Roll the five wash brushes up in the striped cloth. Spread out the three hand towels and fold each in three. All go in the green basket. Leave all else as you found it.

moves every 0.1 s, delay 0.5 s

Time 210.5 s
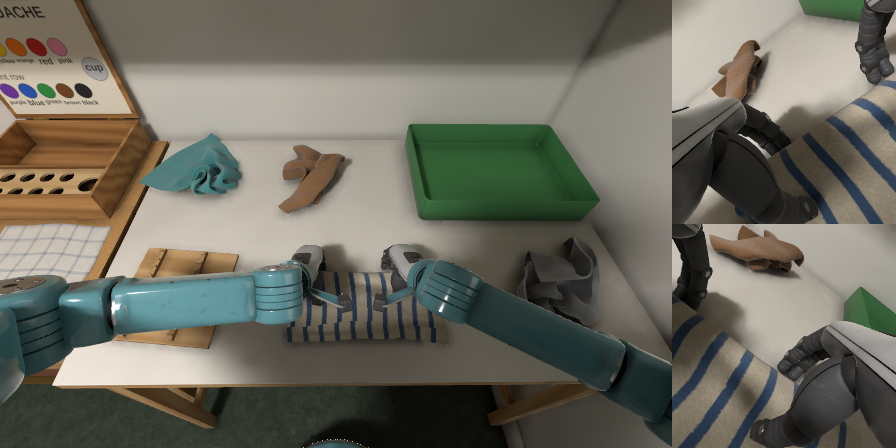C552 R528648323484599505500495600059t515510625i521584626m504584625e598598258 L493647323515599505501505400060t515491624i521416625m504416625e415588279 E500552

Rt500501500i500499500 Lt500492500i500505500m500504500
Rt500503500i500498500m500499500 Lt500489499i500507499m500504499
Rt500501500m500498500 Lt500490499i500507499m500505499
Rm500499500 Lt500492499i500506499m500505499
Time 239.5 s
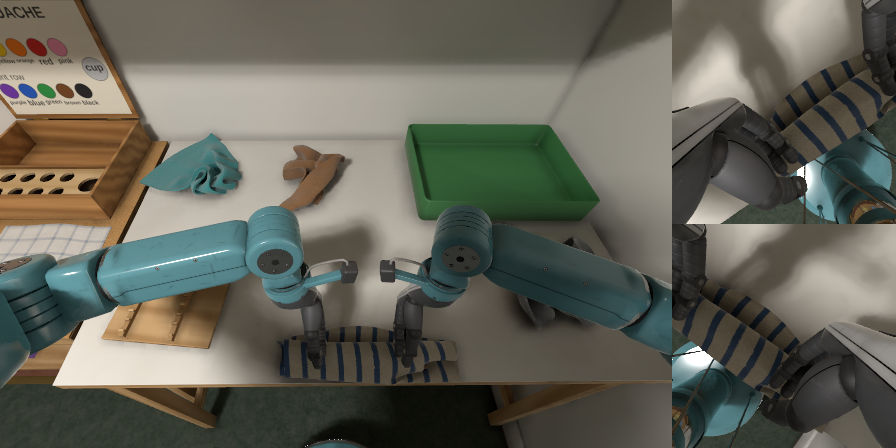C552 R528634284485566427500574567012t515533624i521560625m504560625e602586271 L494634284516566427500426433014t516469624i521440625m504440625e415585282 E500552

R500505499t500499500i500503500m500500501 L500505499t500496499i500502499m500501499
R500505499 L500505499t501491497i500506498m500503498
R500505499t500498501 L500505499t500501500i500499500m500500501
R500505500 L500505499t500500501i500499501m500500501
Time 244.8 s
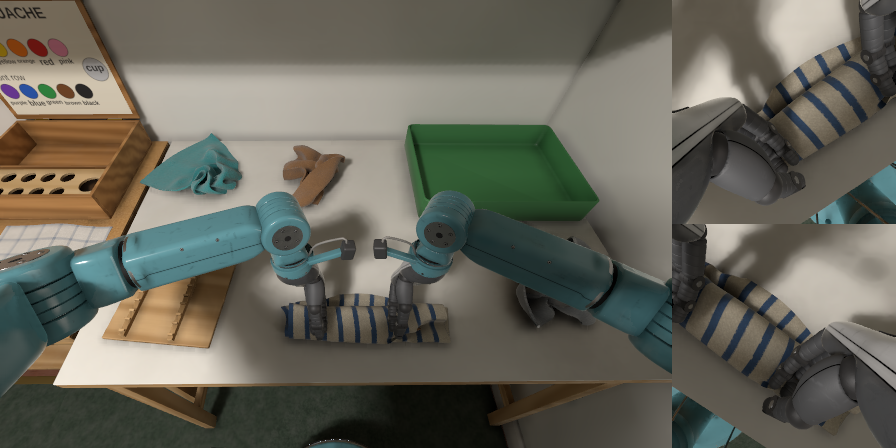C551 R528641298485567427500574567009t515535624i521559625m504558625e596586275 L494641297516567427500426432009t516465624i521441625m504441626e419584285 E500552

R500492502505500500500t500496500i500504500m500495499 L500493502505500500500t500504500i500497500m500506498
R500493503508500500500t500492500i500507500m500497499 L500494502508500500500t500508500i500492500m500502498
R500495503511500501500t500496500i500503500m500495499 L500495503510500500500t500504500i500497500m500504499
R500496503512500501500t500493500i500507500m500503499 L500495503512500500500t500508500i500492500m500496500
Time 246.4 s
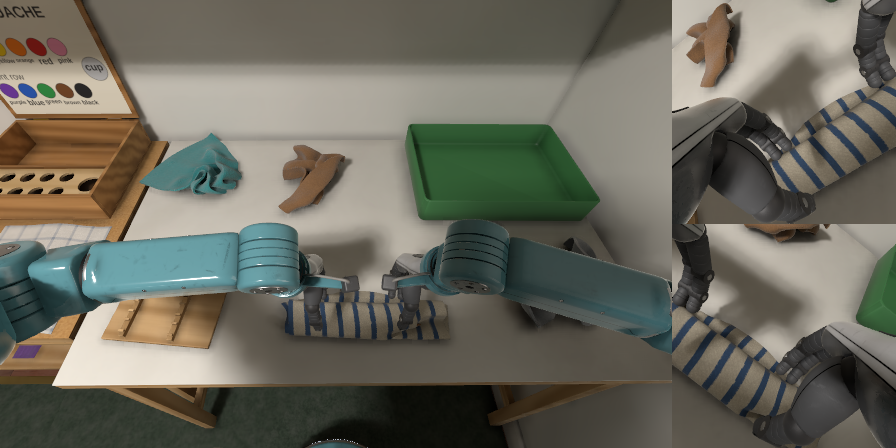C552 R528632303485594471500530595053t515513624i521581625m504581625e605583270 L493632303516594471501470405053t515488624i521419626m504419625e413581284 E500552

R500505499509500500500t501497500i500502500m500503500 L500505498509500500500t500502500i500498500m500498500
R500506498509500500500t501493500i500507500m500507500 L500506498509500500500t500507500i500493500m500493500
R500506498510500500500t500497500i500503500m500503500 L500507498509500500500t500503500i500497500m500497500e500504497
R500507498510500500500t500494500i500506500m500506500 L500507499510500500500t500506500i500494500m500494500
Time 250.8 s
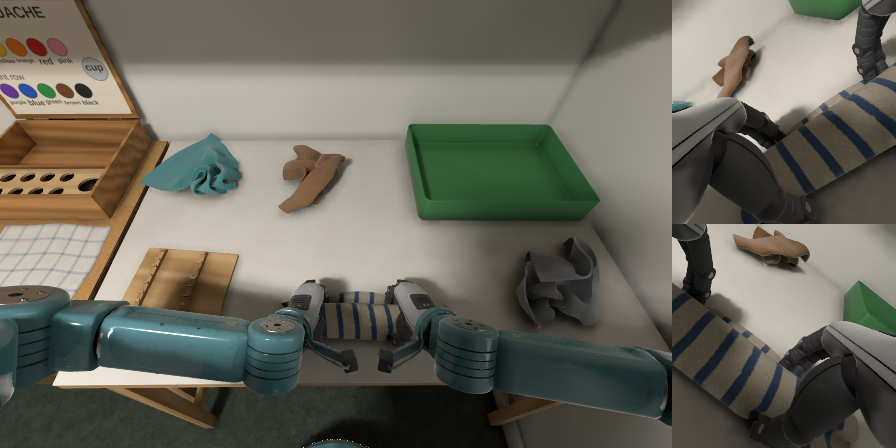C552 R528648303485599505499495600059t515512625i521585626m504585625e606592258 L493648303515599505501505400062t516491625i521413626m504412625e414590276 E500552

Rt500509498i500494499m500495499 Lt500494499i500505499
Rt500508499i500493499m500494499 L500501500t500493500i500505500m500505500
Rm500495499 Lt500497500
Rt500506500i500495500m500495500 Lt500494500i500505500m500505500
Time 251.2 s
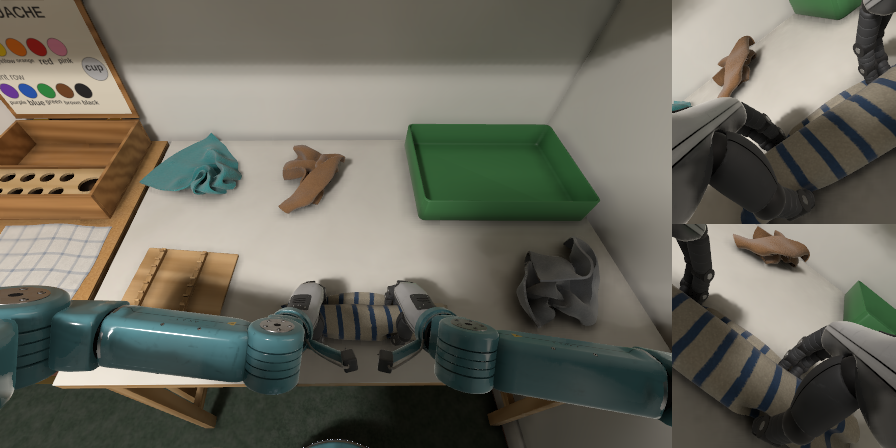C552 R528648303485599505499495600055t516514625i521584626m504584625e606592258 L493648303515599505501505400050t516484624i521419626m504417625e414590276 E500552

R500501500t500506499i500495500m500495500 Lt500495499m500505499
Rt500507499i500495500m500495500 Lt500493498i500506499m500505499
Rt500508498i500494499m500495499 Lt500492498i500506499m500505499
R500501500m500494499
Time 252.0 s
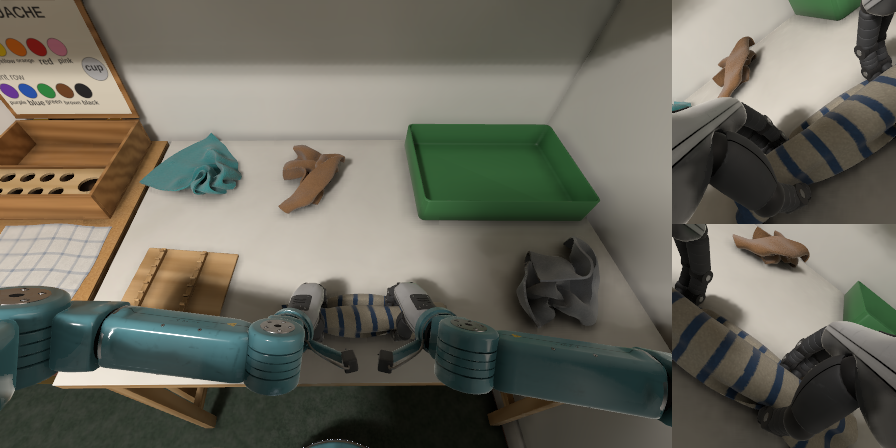C552 R528648304484599505499494600037t516524624i521576625m504576625e606592258 L494648303515599505501505400035t516477624i521427625m504426625e414590276 E500552

hold
hold
hold
hold
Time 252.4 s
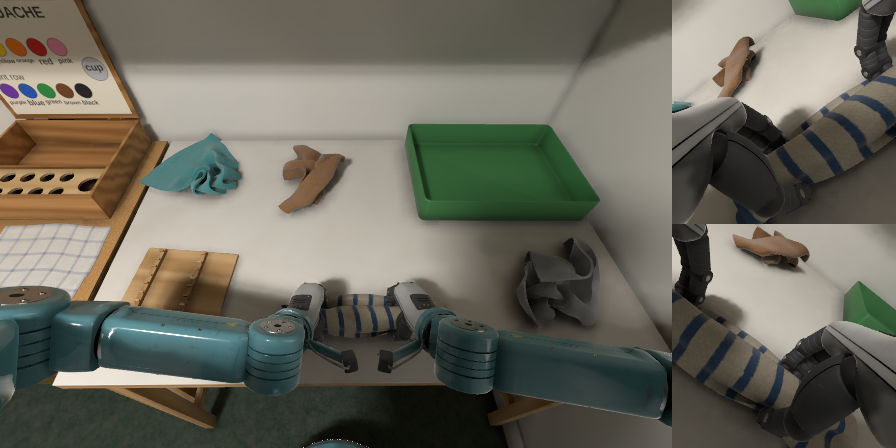C552 R528648304484599505499494600037t515523624i521575625m504576625e606592258 L494648303515599505501505400035t516477624i521427625m504426625e414590276 E500552

hold
hold
hold
hold
hold
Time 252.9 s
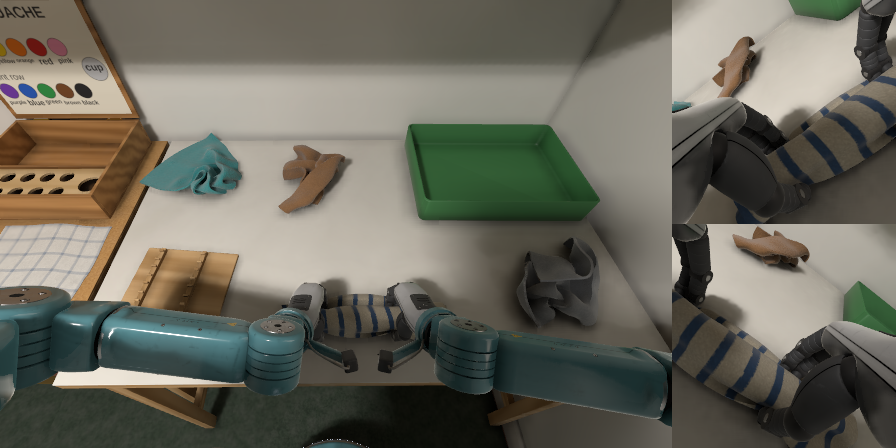C552 R528648304485599505499494600037t515523624i521575625m504576625e606592258 L494648303515599505501505400035t516477624i521427625m504426625e414590276 E500552

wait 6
R500499500498500500500 L500499500498500500500
R500496501497500500500 L500497500497500500500
R500494502496500500500 L500495501497500500500e499494506
R500494502496500500500t500505500i500498500m500497500 L500494502496500500500t500493499i500504500m500504500
R500494503494500500500t500502500i500500501 L500494503493500500500t500494499
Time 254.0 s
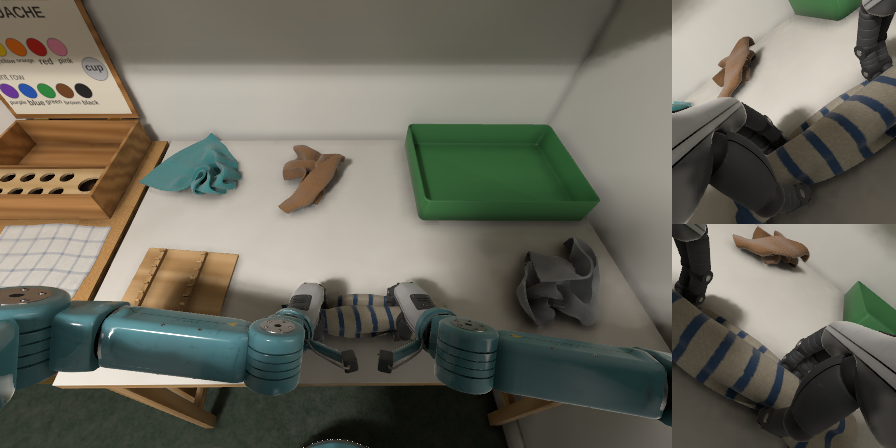C552 R528648304485599505499494600037t515523624i521575625m504576625e606592258 L494648303515599505501505400035t516477624i521427625m504426625e414590276 E500552

R500493504491500500500 L500493503491500500500t500498500i500501500
R500493504490500500500t500502500i500499500m500497500 L500493504490500500500t500499500i500501500m500502500
R499492505490500500500 L500493505490500500500m500502500
R500493505489500500500t500502500i500498499 L500493506490500500500t500499500i500501500
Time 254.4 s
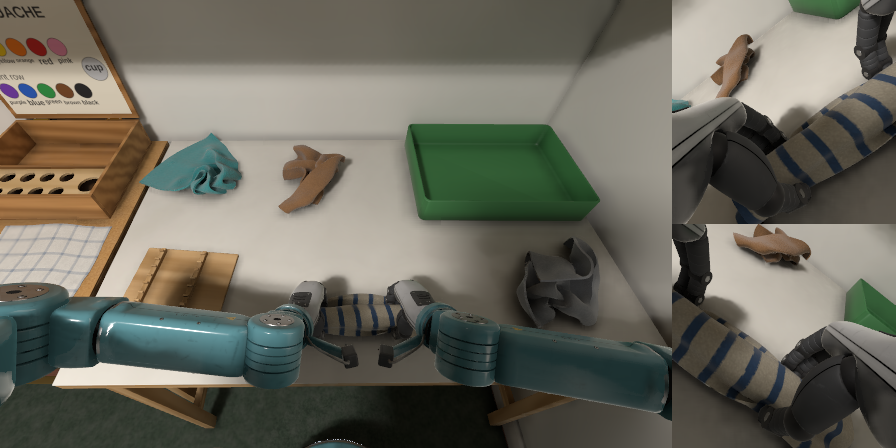C552 R528646304485599502499498600033t515525623i521573625m504574625e607591259 L494646303515599502501502400033t516476624i521428625m504428625e413589277 E500552

R500494506489500500500m500498500 L500493507490500500500t500498500i500501500
R500494506490500500500t500502500i500498500 L500494506489500499500i500501500m500501500
R500494506490500500500t500501500i500499500e496491513 L500494506489500499500i500501500m500501500
R500495506490500500500t499501501i500498501m500496500 L500494506490500500500t500498500i500502500m500502500
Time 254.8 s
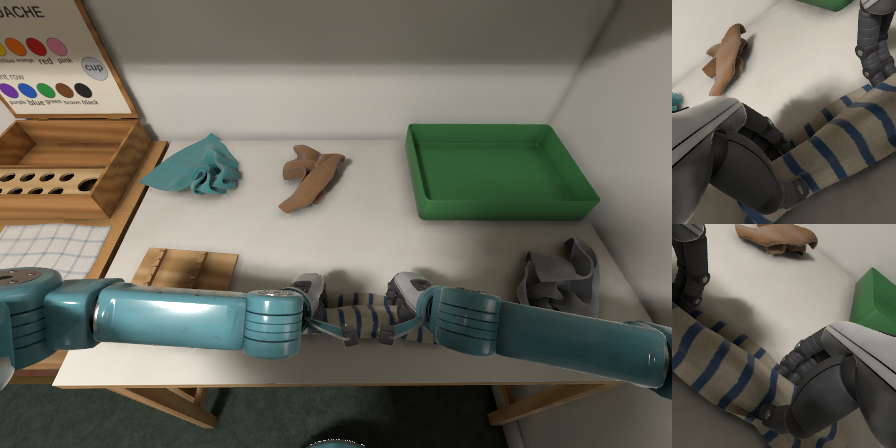C552 R528643304485598490499510600030t516527623i521573625m504572625e606589263 L494644304515598490501490401027t516473624i521431625m504431625e413586280 E500552

R500495506490500500500t499501501i500497501m500495500 L500495505490500500500t500497500i500503500
R500496505490500500500m500495500 L500496505490500500500t499499501m500504501
R500496505490500500500t500501500i500494500 L500497505490500500500i500503501
R500497505490500500500t500502499i500497499 L500497505490500500500t499500500i501500500m500500499
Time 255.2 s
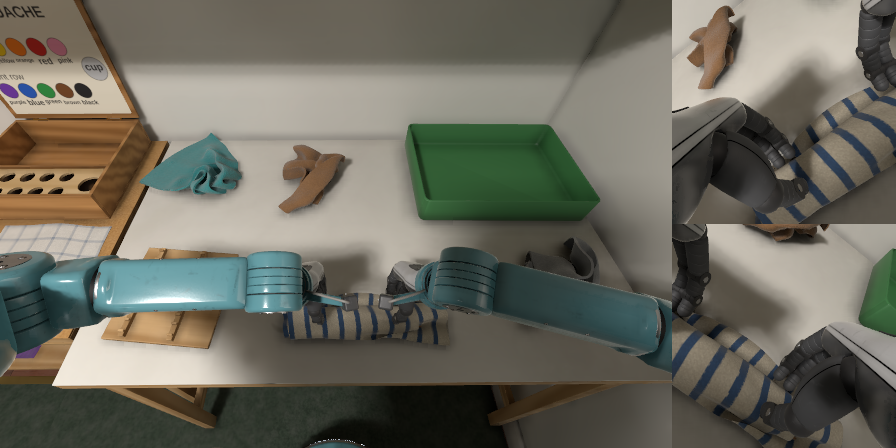C552 R528641306484596475500525597026t516529624i521570625m504569625e605586268 L494641306516596475501475403024t516471624i521432625m504432625e413582283 E500552

R500497504490500500500t501507498i500495498m500498499 L500497505490500500500t500494499i500504499m500502499e505493507
R500497505490500500500t500501500i500499500m500499500 L500497504490500500500t500499500i500502500m500501500
R500497505490500500500t500503500i500497500m500499500 L500498504490500500500
R500498504490500500500t500505499i500495500m500498500 L500498505490500500500t500503501
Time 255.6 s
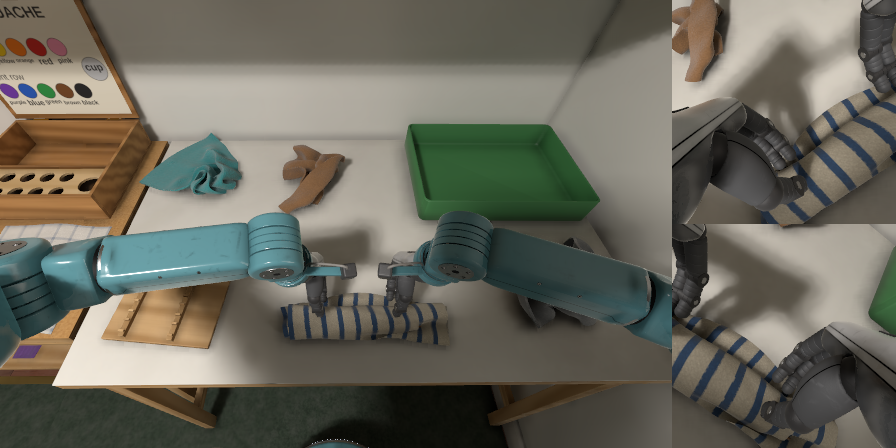C552 R528638308484591461499539592021t515530624i521568626m504565625e602583273 L494638308516591461501460408019t516469624i521435625m504435625e415580285 E500552

R500498504490500500500t500497500i500500501m500500501 L500498505490500500500
R499499504491500500500t500495501i500502501m500501500 L500498504491500500500t500501500
hold
hold
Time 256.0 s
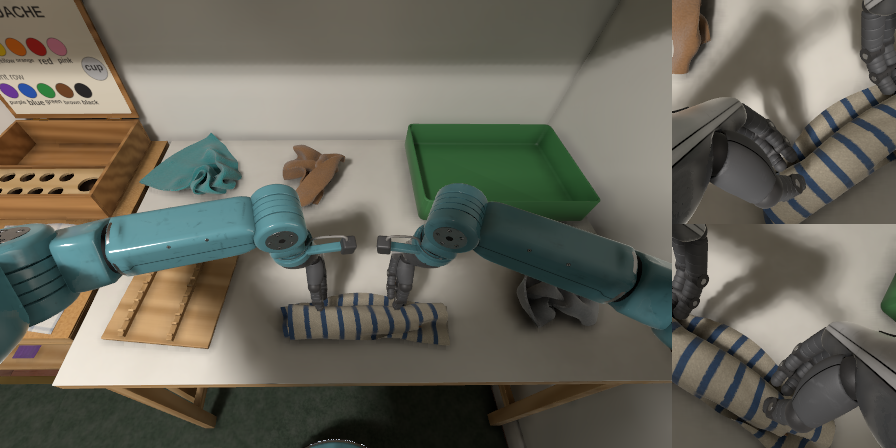C552 R528637309484584448499553585013t516534623i521563624m504562625e599582277 L494637309516584448501447415014t515466624i521438625m504437625e417578288 E500552

hold
R500498497505500500500t500496500i500504499m500503500 L500498497505500500500t500504500i500496500m500496500
R500497495510500500500t500498500i500503499m500502500 L500497495510500500500t500503500i500497500m500497500
R500496493512500500500t500494500i500506500m500506500 L500496493512500500500t500506500i500494500m500494500
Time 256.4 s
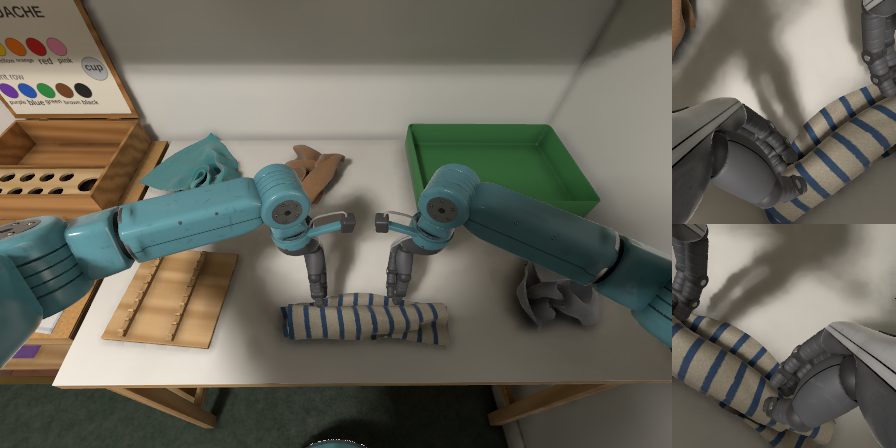C552 R528636311484575436499565576014t515533624i521561626m504562626e595581280 L494636310516575436500435424016t515469625i521438625m504438625e420577289 E500552

R501497493512500500500t500497500i500503500m500503500 L500497494512500500500t500502500i500498500m500498500
R501498494512500500500t500493500i500507500m500507500 L500498494512500500500t500507500i500493500m500494500
R500498495512500500500t500498500i500502500m500502500 L500498494512500500500t500502500i500498500m500498500
R500498494512500500500t500493500i500506500m500506500 L499499494513500500500t500507500i500494500m500493500
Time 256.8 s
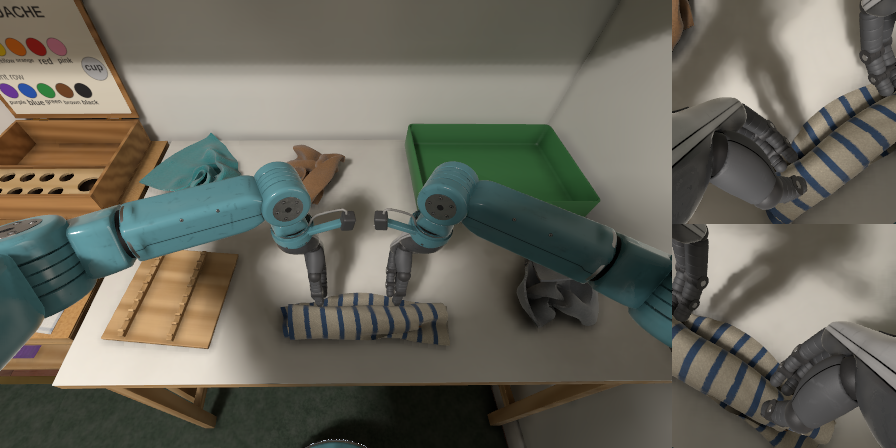C552 R528635310484576437499563577018t515530624i521563625m504563625e596581279 L494635310516576437500436423018t515470624i521437625m504437625e420577289 E500552

R500499494512500500500t500497500i500502500m500502500 L500499495512500500500t500502500i500499500m500498500
R500499494511500500500t500493500i500507500m500507500 L500499494511500500500t500507500i500494500m500494500
R500500494510500500500t500498500i500502500m500502500 L500500494510500500500t500502500i500498500m500499500
R500501494510500500500t500493500i500507500m500507500 L500501494510500500500t500507500i500493500m500494500
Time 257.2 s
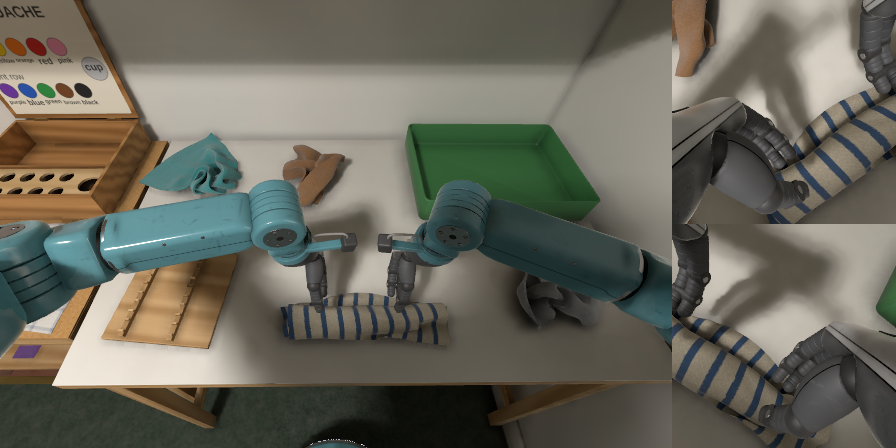C552 R528634308484586452499548588029t515525624i521569625m504569625e601581276 L494634308516586452500451413028t515475624i521432625m504432625e416577287 E500552

R500502494510500500500t500498500i500502500m500502500 L501501494510500500500t500501500i500498500m500498500
R500502494510500500500t500493500i500507500m500507500 L501502495510500500500t500506500i500494500m500493500
R500502495509500500500t500498500i500502500m500502500 L500503494509500500500t500502500i500499500m500498500e500503498
R500502495509500500500t500493500i500506500m500506500 L500503495509500500500t500507500i500494500m500494500
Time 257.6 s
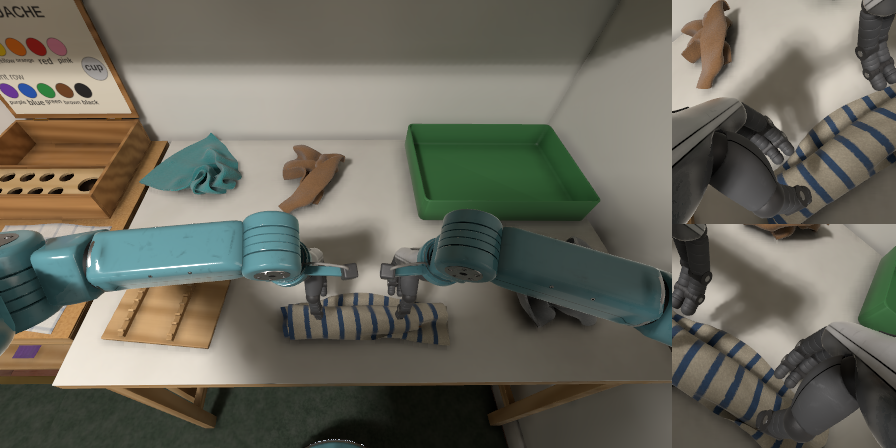C552 R528634307485594468499532595040t515519624i521574625m504574625e604583272 L493634306516594468501468405038t515480624i521427626m504426625e413578285 E500552

R500503495510500500500t500498500i500501500m500501500 L500503496510500500500t500502500i500498500m500499500
R500504496510500500500t500493500i500506500m500506500 L500503496510500500500t501506500i500493500m500494500
R500504497509500500500t500494500i500506500m500506500 L500504497509500500500t501507500i500493500m500493500
R500506499506500500500 L500505498506500501500
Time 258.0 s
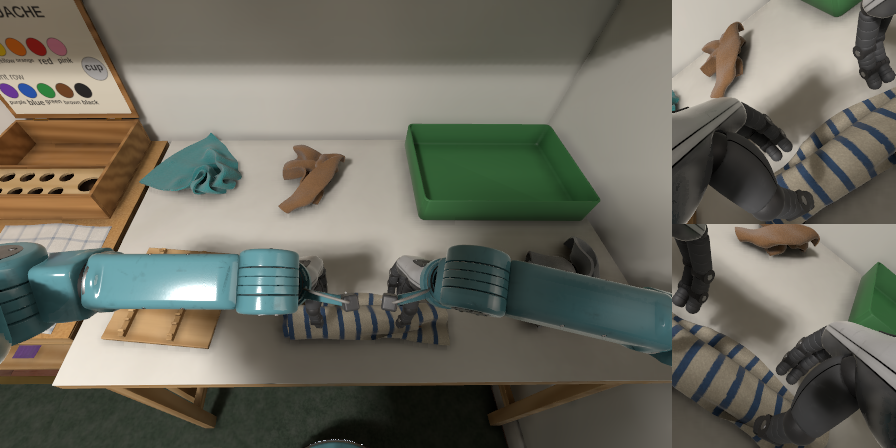C552 R528635305485597483499518598050t515514624i521580625m504580625e606585268 L494634305516597483501482402048t515485624i521421626m504421625e412581283 E500552

R500507500e501500498 L500507499t500504500
R500509500501500500500e500500499 L500509500501500500500
R500511500 L500512500
R500513499 L499514500
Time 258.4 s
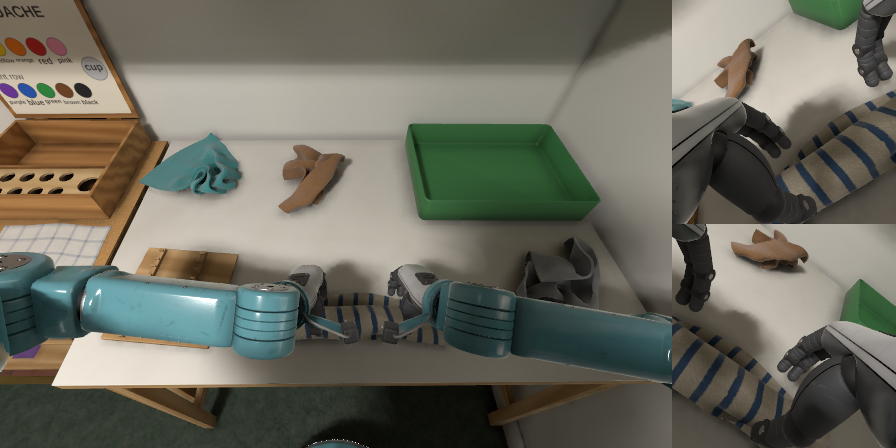C552 R528636303485599497499503600060t515509624i521584625m504584625e607587263 L494636303516599497501497400058t515490624i521416626m504417626e412583282 E500552

R500515499 L500514500
R500516500501500500500 L500515500501500500500
R500516500 L500515500
R500510500 L500510500
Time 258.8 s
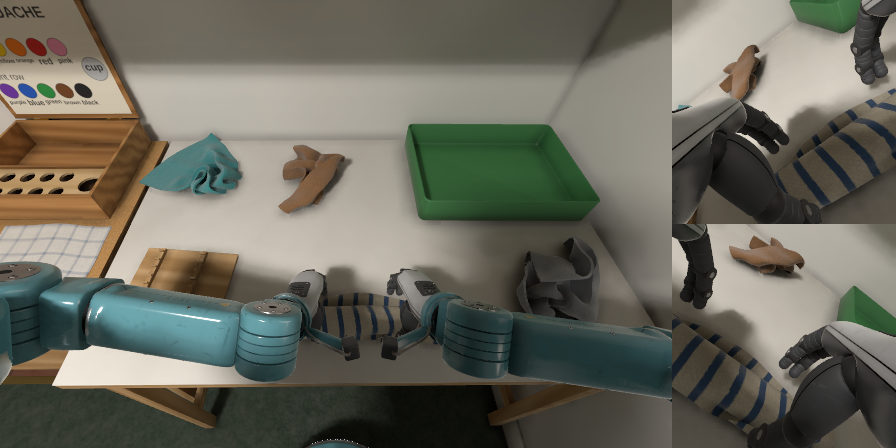C552 R528639303485599502499498600070t515504624i521590625m504590625e608588262 L494639303516599502501502400070t515496625i521411626m504410625e413585280 E500552

hold
hold
hold
Rt501501500i500498500m500499500 Lt500499500
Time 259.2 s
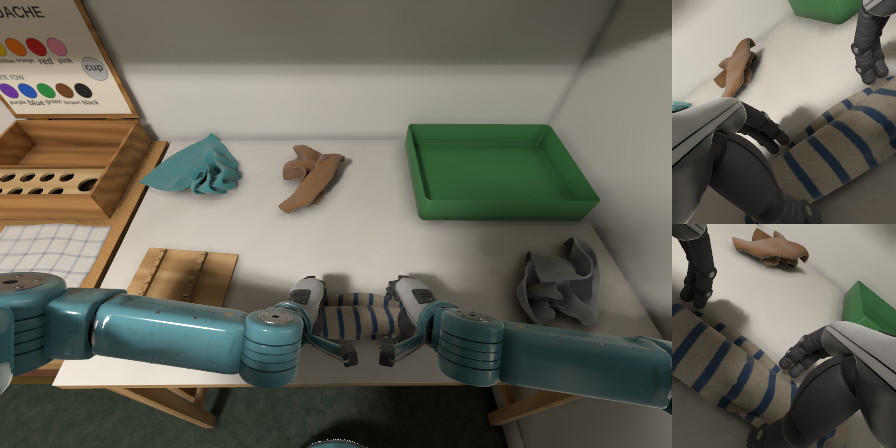C552 R528644303485599503500497600070t515504624i521590625m504590625e607590260 L494644303516599503501503400071t515496625i521411626m504410625e413588278 E500552

Rt501506500i500495500m500498500 Lt500495500i500502500m500502500
Rt500501500i500498500m500499500 Lt500498500i500501500
Rt500506500i500496500m500497500 Lt500497500i500501500
Rt500501500i500499500 Lt500493500i500505500m500503500
R500500501t500502500i500497500m500499500 L500501501t500498500i500503500m500503500
Ri500500501m500498500 Lt500496500e501498503
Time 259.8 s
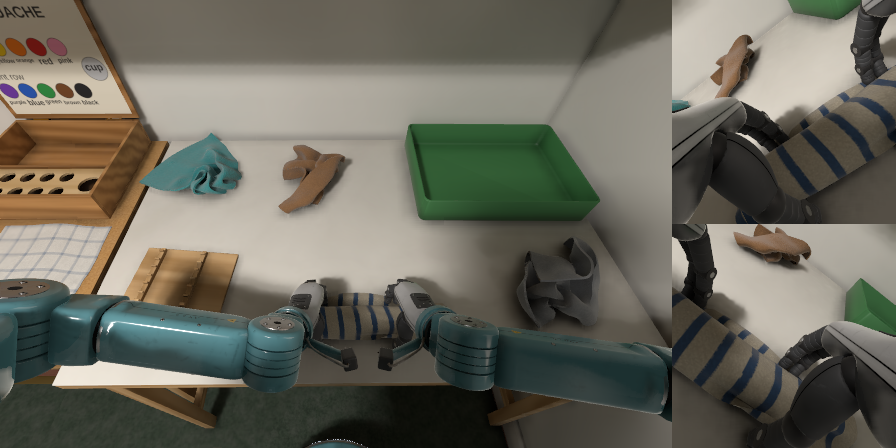C552 R528647303485599503500497600069t515505624i521589625m504589625e607591259 L494647303516599503501503400070t515496625i521411626m504410625e414589278 E500552

Ri500501500 Lt500502500
Rt500499500i500501500m500499500
R500500500
Rt500501500 Lt500499500
Rt500505500i500497500m500498500 Lt500494500i500503500m500502500
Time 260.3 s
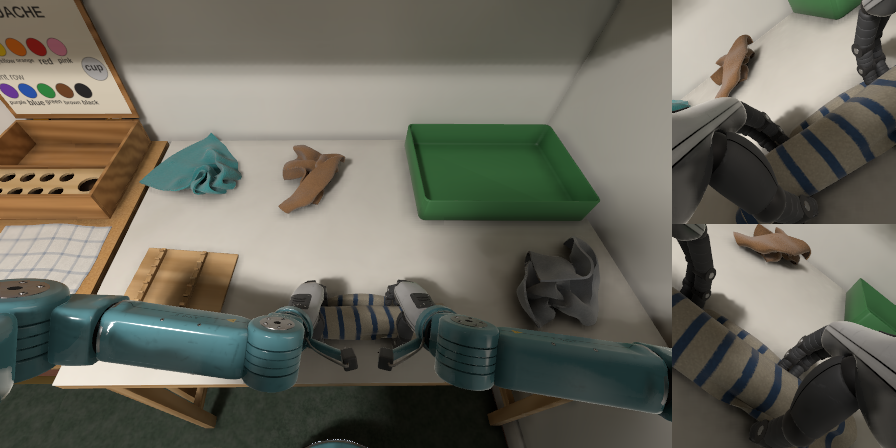C552 R528647303485599503500497600061t515509625i521585625m504586625e607591259 L494647303516599503501503400060t515490625i521415626m504414626e414589278 E500552

R500501500t500502500i500498500 Lt500489499i500507499m500504499
Rt500503500i500497500 Lt500500499i500500499m500501500
Rt500499500i500499500m500499500 Lt500496500i500503500m500503500
Lt500494500i500505500m500505500
Rt500501500 L500500501t500491499i500507500
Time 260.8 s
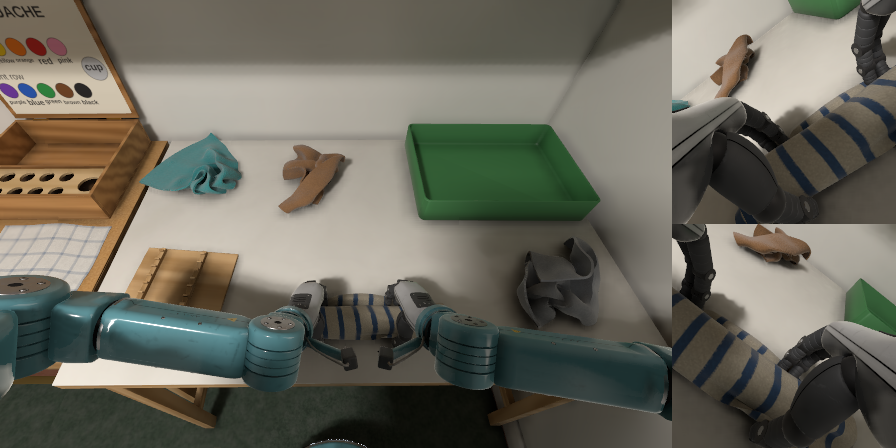C552 R528647303485599503500497600061t515509625i521585625m504585625e606591259 L494647303516599503501503400061t515490625i521415626m504415625e414588278 E500552

R500500501t500506500i500496500m500498500 Lm500504500
Rt500511499i500493499m500496499 Lt500498500i500503500m500503500
Rt500514498i500491499m500495499 Li500501500m500503500
Rt500512498i500492499m500494499 Lt500501501
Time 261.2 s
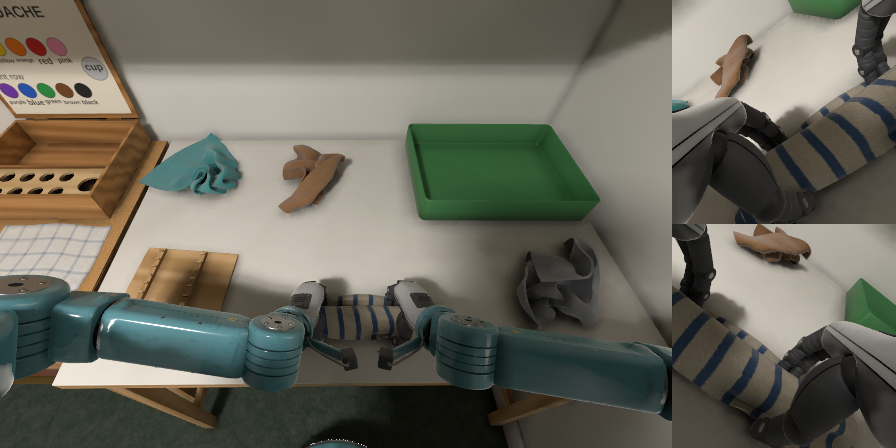C552 R528647303485599503500497600056t515512625i521582625m504583625e606591259 L494647303516599503501503400051t515484624i521419625m504418625e414588278 E500552

Rt500507499i500494500m500495500 Lt500502500i500499500m500501500
Rt500503500i500496500 Lt500504500i500498500
Rt500501500 Lt500505500i500498500m500499500
Rt500501500i500497500
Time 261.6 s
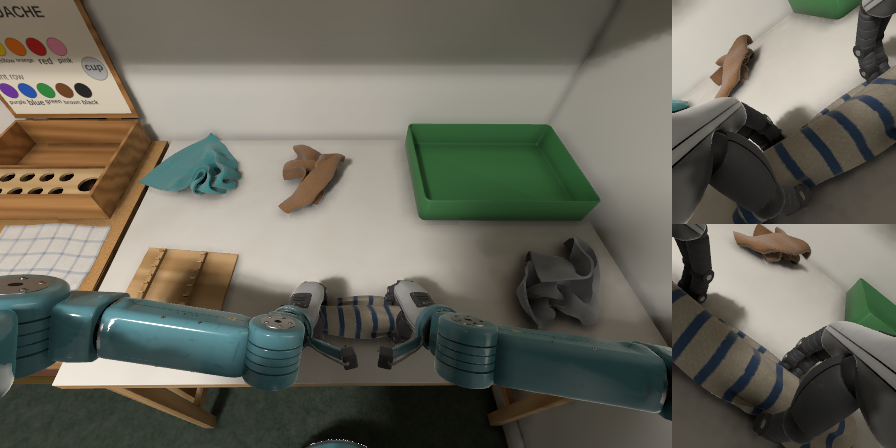C552 R528647304485599503500497600045t515519624i521577625m504580625e606591259 L494647303516599503501503400040t515478624i521425625m504422625e414588278 E500552

Rt500501500i500498500
Rt500500501 Lt500498500i500502500m500502500
Rt500499500i500499500 Lt500495500m500501500
Rt500498500i500501500m500500501 L500500501t501490499i500505500m500503500
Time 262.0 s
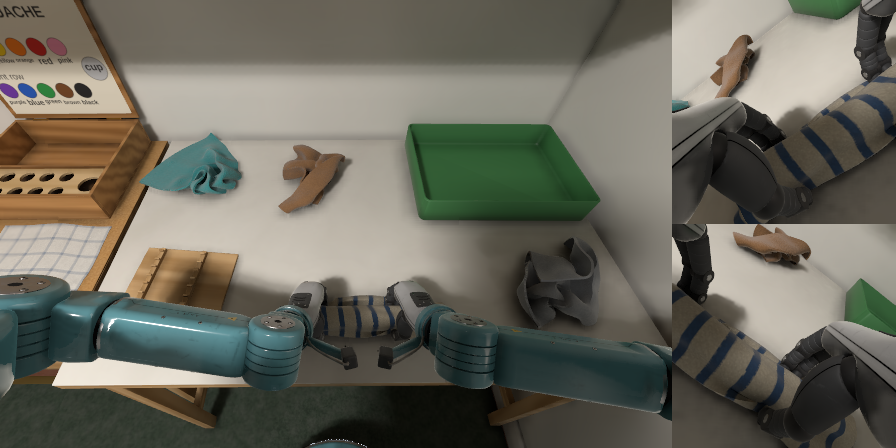C552 R528647304485599503500497600037t515523624i521574625m504576625e606591259 L494647303516599503501503400043t515481624i521424625m504423625e414588278 E500552

R500500501t500498500 Lt501487498i500507499m500504499
Rt500498500i500501500 Lm500505499
Ri500501500 Lt500494499i500504499
Rt500502500i500498500m500498500
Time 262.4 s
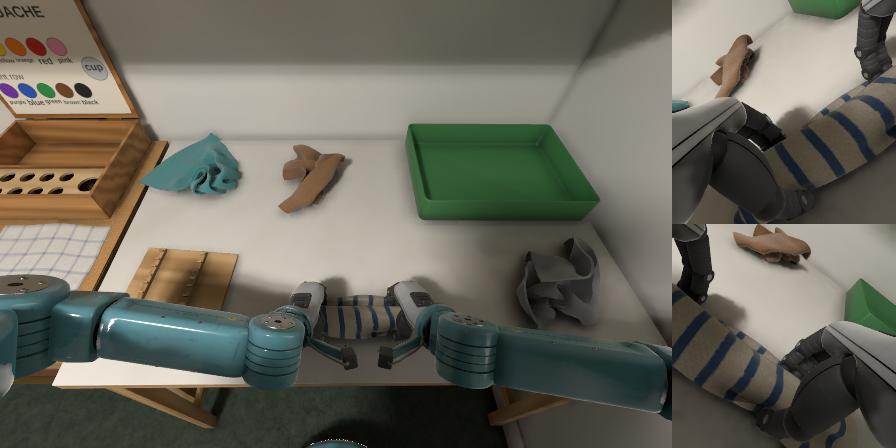C552 R528647304485599503500497600038t515521624i521574625m504575625e606591259 L494647303516599503501503400044t515483624i521424625m504423625e414588278 E500552

Rt500506500i500497500 Lt500491498i499506499m500504499
Rt501510498i500494499m500497499
Rt501514498i499492499m500495499 Lt500492499
Lt501490498i500507499
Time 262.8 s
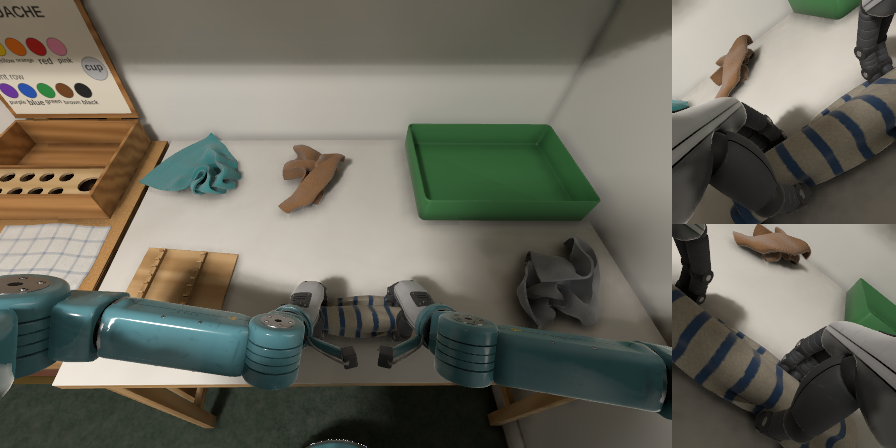C552 R528647304485599503500497600041t515519624i521575625m504575625e606591259 L494647304516599503501503400036t516477624i521426625m504425625e414588278 E500552

Rt501513498i500491499 Lt501489498i500508499m500505499
Rt501513497i500491498m500494498 L500501501
R500501501
Rm500494499 Lt501488498i500508499
